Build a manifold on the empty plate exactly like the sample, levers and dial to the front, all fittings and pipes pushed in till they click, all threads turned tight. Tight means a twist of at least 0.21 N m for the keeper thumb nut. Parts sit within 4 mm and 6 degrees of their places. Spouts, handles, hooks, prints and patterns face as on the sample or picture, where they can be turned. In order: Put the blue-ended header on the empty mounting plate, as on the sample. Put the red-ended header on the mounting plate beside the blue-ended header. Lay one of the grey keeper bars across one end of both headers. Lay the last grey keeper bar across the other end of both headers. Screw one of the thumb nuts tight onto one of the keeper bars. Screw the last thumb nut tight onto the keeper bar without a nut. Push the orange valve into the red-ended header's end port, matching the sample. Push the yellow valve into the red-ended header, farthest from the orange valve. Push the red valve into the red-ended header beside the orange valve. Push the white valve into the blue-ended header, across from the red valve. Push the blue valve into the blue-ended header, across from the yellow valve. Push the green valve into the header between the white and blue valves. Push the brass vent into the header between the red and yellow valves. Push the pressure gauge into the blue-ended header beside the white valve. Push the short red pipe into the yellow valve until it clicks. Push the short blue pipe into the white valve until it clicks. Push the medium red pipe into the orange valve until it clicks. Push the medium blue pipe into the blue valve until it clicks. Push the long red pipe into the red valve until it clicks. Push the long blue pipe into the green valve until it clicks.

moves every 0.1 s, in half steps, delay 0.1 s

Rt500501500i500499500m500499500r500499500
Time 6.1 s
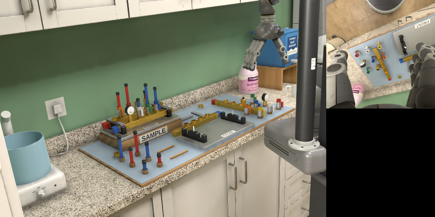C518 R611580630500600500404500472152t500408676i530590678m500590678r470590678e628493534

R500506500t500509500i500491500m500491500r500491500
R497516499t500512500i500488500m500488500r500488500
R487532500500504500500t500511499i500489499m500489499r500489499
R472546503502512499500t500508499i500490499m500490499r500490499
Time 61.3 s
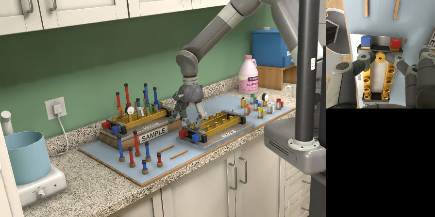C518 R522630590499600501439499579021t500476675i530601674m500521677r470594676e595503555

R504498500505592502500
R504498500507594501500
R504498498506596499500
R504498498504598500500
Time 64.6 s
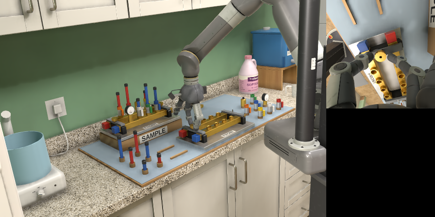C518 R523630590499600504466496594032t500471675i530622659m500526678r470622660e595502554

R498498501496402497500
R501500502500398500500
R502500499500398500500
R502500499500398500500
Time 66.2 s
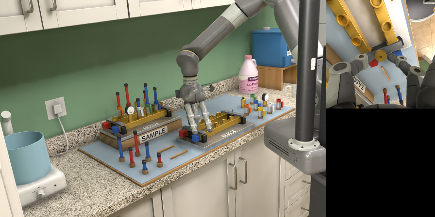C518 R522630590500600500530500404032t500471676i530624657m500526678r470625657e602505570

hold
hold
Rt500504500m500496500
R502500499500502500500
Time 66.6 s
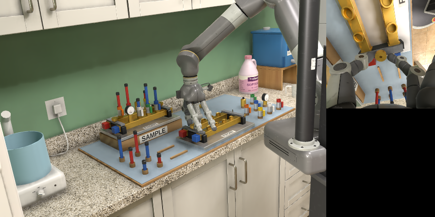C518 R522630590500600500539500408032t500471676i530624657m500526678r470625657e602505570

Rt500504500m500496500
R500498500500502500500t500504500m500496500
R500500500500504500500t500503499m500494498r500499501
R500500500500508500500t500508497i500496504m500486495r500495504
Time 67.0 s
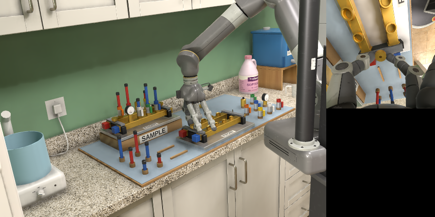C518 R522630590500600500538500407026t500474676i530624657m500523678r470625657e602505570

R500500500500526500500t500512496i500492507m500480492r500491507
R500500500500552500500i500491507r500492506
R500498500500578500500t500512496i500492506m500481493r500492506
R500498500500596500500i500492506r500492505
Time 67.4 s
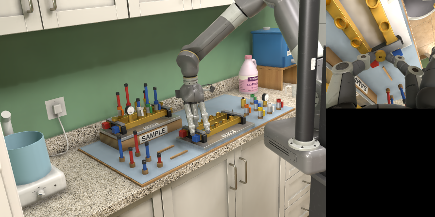C518 R522630590500600500509500400022t500476675i530616664m500521677r470616664e602505569

R500498500500604500500i500492505r500492505
R500498500500606500500i500492505r500492505
R500500500500606500500i500494504r500492505
R500498500500606500500i500493504r500492505
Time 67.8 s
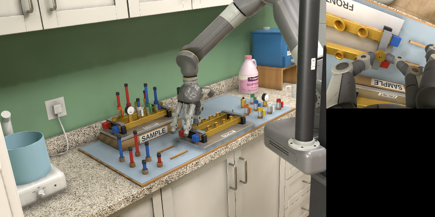C518 R522630590500600500436500423022t500476675i530607671m500521677r470606670e599504564

R502498499500606500500r500491504
R502500499500606500500i500497502r500493503
R502498499500604500500i500497501r500495502
R502498499500602500500
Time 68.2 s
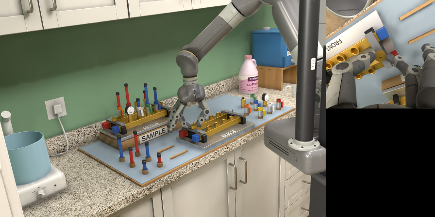C518 R522630590500600500400500494022t500476675i530602674m500521677r470597675e597503560

R499500498500602500500
R499500498501602502500t500512496i500497501r500499501
R501498497501600502500i500496502
R501498497502596504500
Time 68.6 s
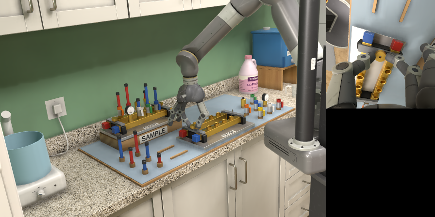C518 R523630590500600501425500566022t500476675i530597675m500521677r470595676e595503557

R499498498504592504500
R498498496506592504500
R498498496507592501500
R499498498506592499500
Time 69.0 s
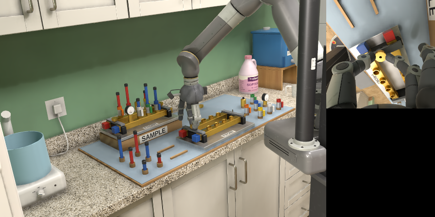C518 R523630590499600504478496597022t500476675i530595677m500521678r470595676e595502552

R497498499504594500500
R497498499504598500500
R497498499502604499500
R498498501502608499500
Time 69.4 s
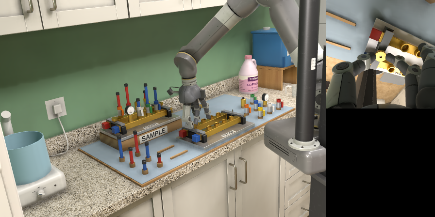C518 R523630590504600506557493582022t500477675i530595677m500522678r470595676e591503549

R498498501500610500500
R498498501501606502500
R499498503499590503500
R500498500499568503500
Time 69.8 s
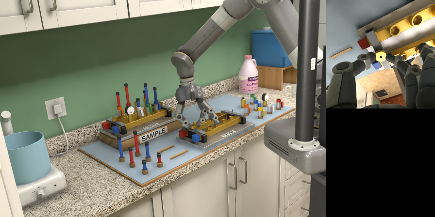C518 R522630590506600501599493515022t500477675i530595677m500522678r470595676e587504547

R500498500501536502500
hold
Rm500479492
hold
Rt500508498m500485495
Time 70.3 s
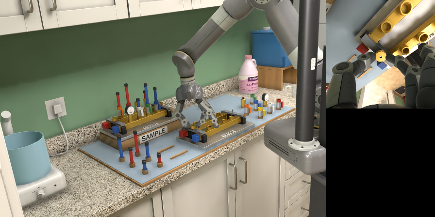C518 R522630590505600500600495492022t500477675i530595677m500522678r470595676e587504546

Rt500502500m500496499
Rt500499500m500501500
R500500500500498500500t500498500m500502500
R500500500500492500500t500497499m500503499
R500500500499470498500
R502500499501442497500t500498500
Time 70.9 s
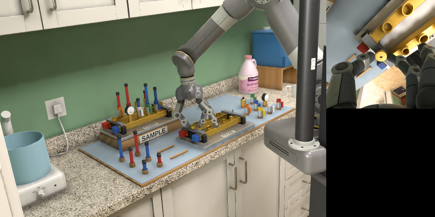C518 R522630590505600500600495498028t500474675i530595677m500525678r470595676e587504546

R502500499501416497500i500502499m500501500r500502499
R502500499501398497500t500499500i500516491r500516492
R500498500502390499500t500498500i500519489r500520488
R502498499500390500500i500519488m500501500r500520486
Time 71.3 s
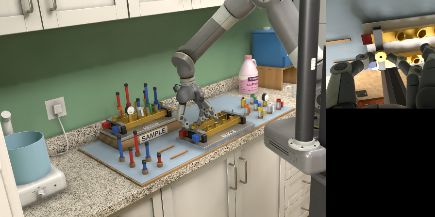C518 R522630590506600505579492561030t500473675i530603672m500526678r470605672e588504548

R504500498498396501500t500499501i500515489r500511491
R502500499496402502500t500499501i500511491r500510492
R500500500496406500500i500507494
R501500502495406498500i500504497r500506495
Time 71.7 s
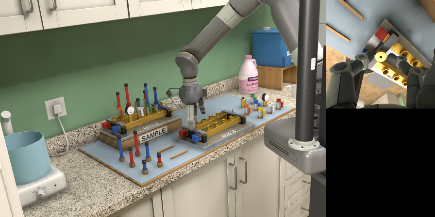C518 R522630590500600506513494599033t500471676i530621659m500527678r470616664e593502550

R501500502495408498500i500502498r500505496
R501500502493408499500r500505496
R500500500494408496500
R498500501496404497500r500504496
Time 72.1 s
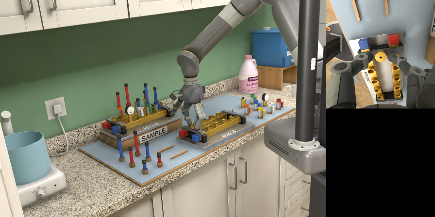C518 R523630590499600501445498583033t500471676i530624657m500527678r470621660e595502554

R500500500499400498500i500501500
R503500501500400500500r500504496
R503500501500400500500
R500500500500398500500
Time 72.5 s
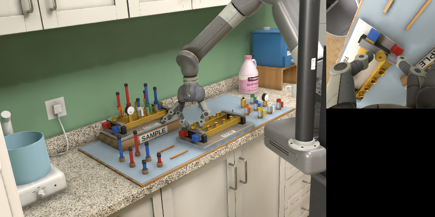C518 R523630590500600500403499522033t500471676i530625656m500527678r470621660e597503558

R500500500500396500500
R500500500500396500500
R500500500500394500500r500505496
R500500500502394499500e505504513
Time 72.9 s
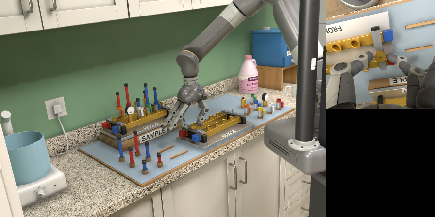C518 R522630590499600500416499446033t500471676i530625657m500527678r470622660e599504562

R501500502502396499500r500503497
R500500500499396498500
R501500502499396498500
R500500500500400500500
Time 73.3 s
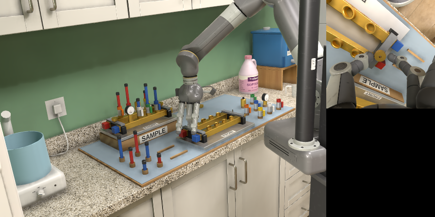C518 R522630590500600500481500402033t500471676i530625657m500527678r470625656e600505566

R499500498501414502500
R500500500500436500500r500499501
R501500502500468500500
R500500500500492500500
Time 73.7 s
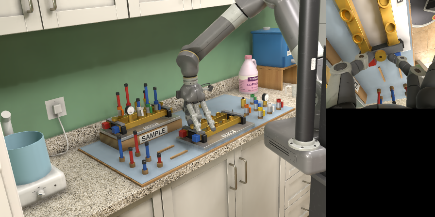C518 R522630590500600500538500407033t500471676i530625657m500527678r470625657e602506570

hold
hold
Rt500505500m500496500
hold
R502500499500502500500t500505500m500496500
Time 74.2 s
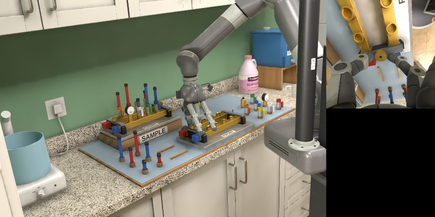C518 R522630590500600500539500408032t500471676i530625657m500526678r470624657e602506571

Rt500501500m500499500
R500500500500502500500t500505498i500499501m500494498r500498502
R500500500500506500500t500510496i500495504m500486495r500493506
R500500500500528500500t500514495i500491507m500480493
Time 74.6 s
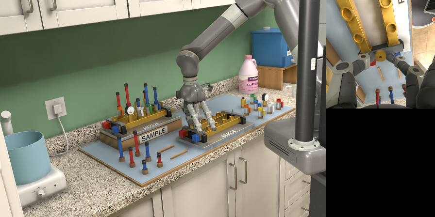C518 R522630590500600500538500407025t500475676i530625657m500523678r470624657e602506570

R500498500500554500500i500492506r500492506
R500498500500578500500i500492506r500492506
R500498500500596500500i500492505r500492506
R500498500500604500500i500492505r500492505
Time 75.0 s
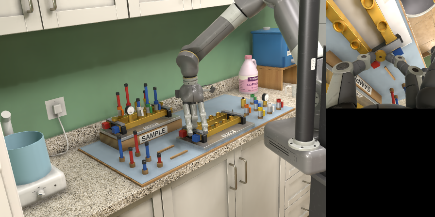C518 R522630590500600500500500400021t500477675i530615664m500521677r470615665e601505568

R502498499500606500500i500492505r500492505
R502498499500606500500i500492505r500492505
R499500498500606500500i500492505r500492505
R499498498500606500500i500492504
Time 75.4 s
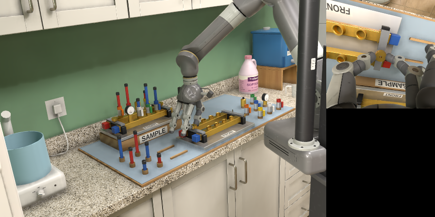C518 R523630590500600500428500430021t500477675i530605671m500521677r470605671e599504564

R501498497500606500500i500493504
R501500497501604502500
R499498498500602500500i500496502
R499498498500600500500
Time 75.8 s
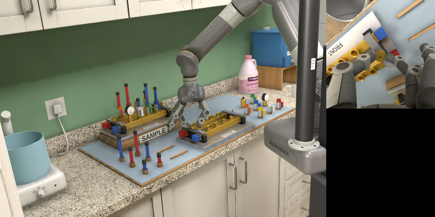C518 R523630590500600500400500494021t500476675i530598675m500521677r470600675e597503560

R499500498500600500500
R499498498501600502500
R499498498502596504500
R499498498504592504500
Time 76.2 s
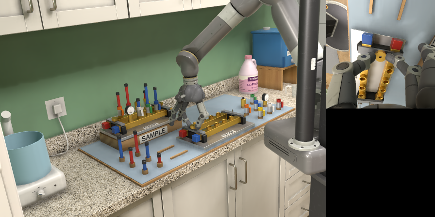C518 R523630590500600500431500572021t500476675i530594677m500521677r470600675e595503556

R498498496505592502500
R498498496507592501500
R497498499507592501500
R497498499504594500500
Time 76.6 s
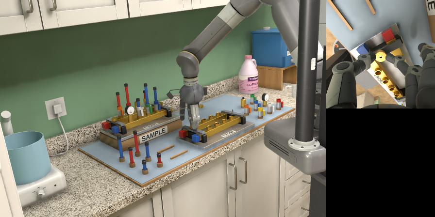C518 R523630590500600505495495600021t500477675i530594677m500522678r470600675e594502552

R497498499504598498500
R498498501504604498500
R498498501502608499500
R498498501501610502500
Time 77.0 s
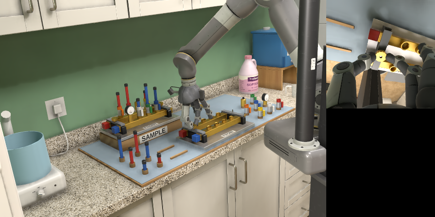C518 R523630590505600506564493576021t500477675i530594677m500522678r470600675e590503548

R499498503499606503500t500510496
R501498502499590503500
R501498502501568502500
R500498500501536502500
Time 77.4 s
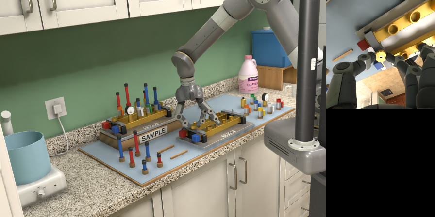C518 R522630590506600500599494509021t500477675i530594677m500522678r470599675e587504547

R500498500500510500500
hold
hold
hold
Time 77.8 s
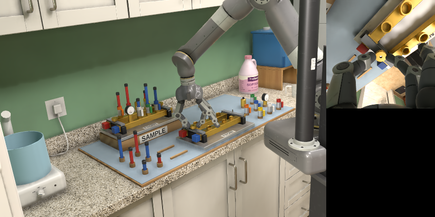C518 R522630590506600500600494492021t500477675i530594677m500522678r470599675e587505546

hold
R500496500
Rt500511497m500480492
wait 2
Rt500508498m500486495
Rt500502499m500496499
R500496500500498500500t500499500m500501500
R500496500500494500500t500498500m500502500
R502498499500472500500t500497499m500503499
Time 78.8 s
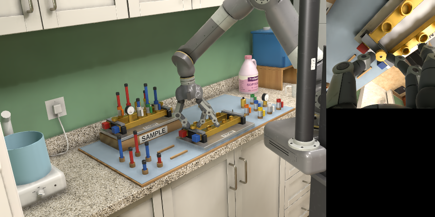C518 R522630590506600500600494494025t500476676i530594677m500524679r470599675e587504546

R502500499501446497500t500497499
R502500499500418496500t500497500
R499500498501398497500i500502499r500502499
R502500499502390499500i500516491m500501500r500513492
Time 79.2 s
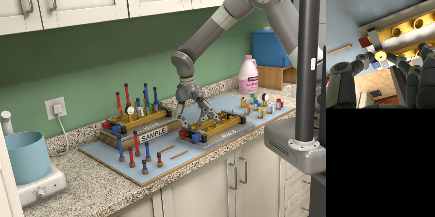C518 R522630590507600503591493542030t500473675i530594677m500526678r470600675e588504547

R502498499500390500500t500499500i500522487r500514491
R502500499498396501500t500499500i500522486r500514491
R501500502496402502500i500514490r500512491
R503500501496404500500t500499500i500509493r500511491
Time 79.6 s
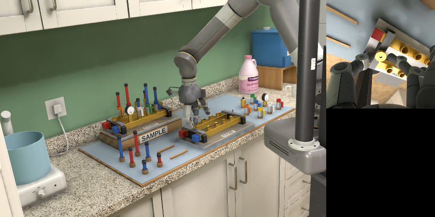C518 R522630590502600507532493595032t500472675i530617663m500527678r470615665e592503549

R502500499495406498500i500506495
R500500500493408499500r500505496
R499500503493408499500
R501500502494408496500
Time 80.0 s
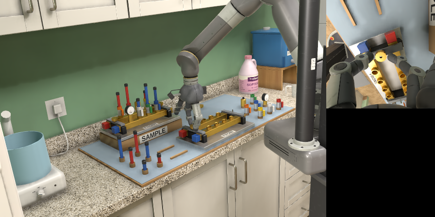C518 R522630590499600503462497592032t500471676i530624658m500527678r470625657e595502553

R500500500496406497500
R500500500499402498500r500501499
R503500501500400500500
R500500500500400500500
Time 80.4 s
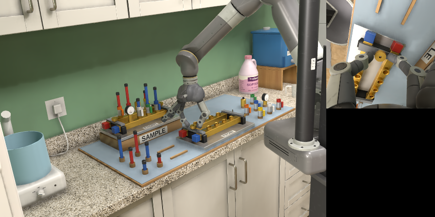C518 R522630590500600500409500542032t500471676i530624657m500527678r470623658e596503557

R500500500500398500500r500502498e504502512
R500500500500396500500
R502500499500394500500
R501500502500394500500
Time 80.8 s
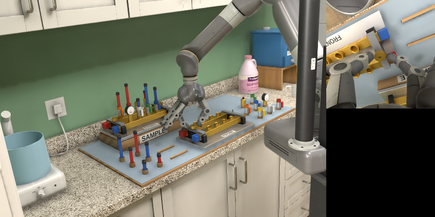C518 R522630590500600500406500465032t500471676i530624657m500527678r470623659e598503560

R501500502500394500500
R500500500502396499500
R500500500502396499500
R500500500500394500500
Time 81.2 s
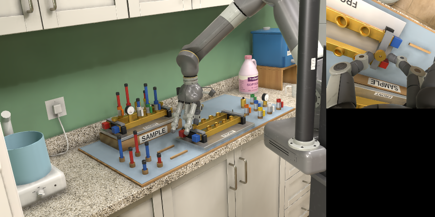C518 R522630590500600501460500408032t500471676i530624657m500527678r470623659e600504565

R501500502500398500500
R500500500500414500500
R500500500500434500500
R500500500500464500500
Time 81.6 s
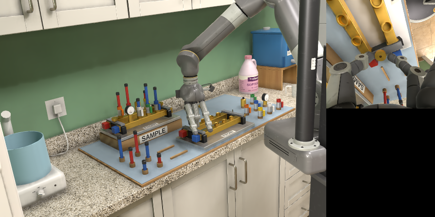C518 R522630590500600500530500405032t500471676i530624657m500527678r470623659e602505569

hold
hold
hold
hold
hold
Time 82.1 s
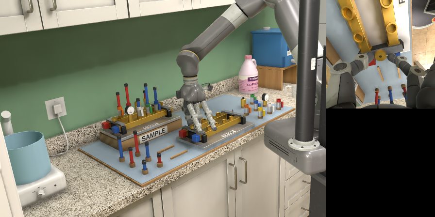C518 R522630590500600500539500408032t500471676i530624657m500527678r470623659e602505570

hold
R500502500
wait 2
Rr500502498
Rt500504500m500496500
hold
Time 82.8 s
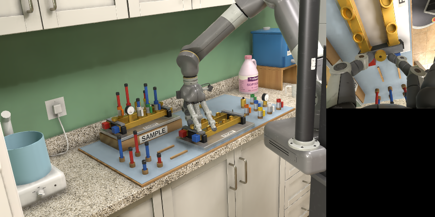C518 R522630590500600500539500408032t500471676i530624657m500527678r470622659e602506570

R502500499500502500500t500504500m500496500
Rt500499500m500500501
R500498500500502500500t500503499i500499501m500494498r500502498
R500498500500506500500t500509497i500494505m500487495r500498501
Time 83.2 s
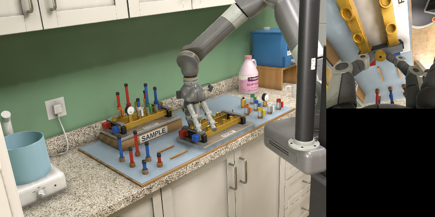C518 R523630590500600500538500407027t500474676i530624657m500523678r470622660e602505570

R500500500500528500500t500514495i500493506m500480492r500494505
R500500500500552500500t500513496i500492506r500493506
R500498500500578500500i500492506r500494504
R500498500500596500500i500492506r500495504
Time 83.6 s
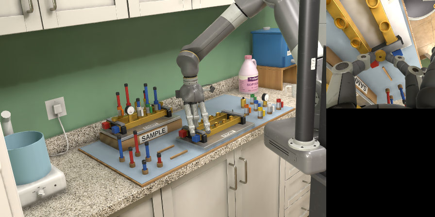C518 R522630590500600500510500401021t500476675i530616664m500521677r470614666e602505569

R500500500500604500500i500492505r500495503
R502500499500606500500i500492505r500494504
R502498499500606500500i500492505
R502500499498606501500i500492505r500495503
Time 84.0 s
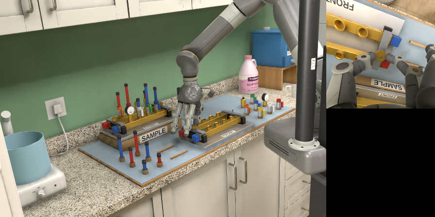C518 R522630590500600501436500423021t500476675i530607670m500521677r470607671e599504564

R502500499498606501500i500493504
R502498499500606500500
R499498498500604500500
R501500497500602500500i500498501r500498501
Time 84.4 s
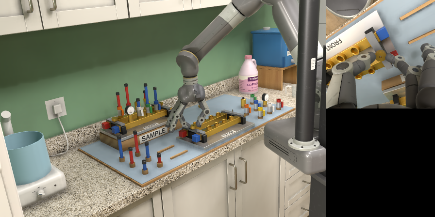C518 R523630590500600500400500493021t500476675i530599675m500521677r470603673e597503560

R501500497500600500500
R499498498500600500500
R499498498501600502500i500499500r500498501
R501498497502598504500
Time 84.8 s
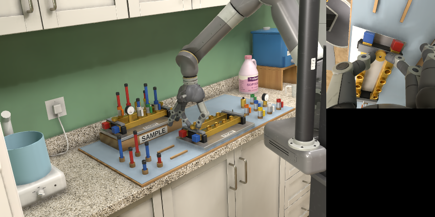C518 R523630590500600500424500565021t500476675i530598675m500521677r470602674e595503557

R501498497504594504500i500498500r500498501
R499498498506592504500i500497501
R498498496507592501500
R499498498507592501500
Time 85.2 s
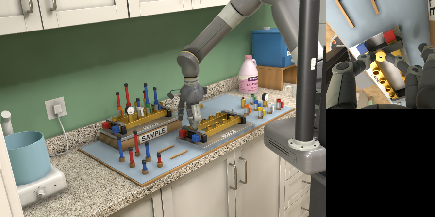C518 R523630590500600504486496599021t500477675i530595676m500521677r470600675e594502553

R497498499504594500500
R497498499504598500500
R498498501504604498500
R498498501502608499500
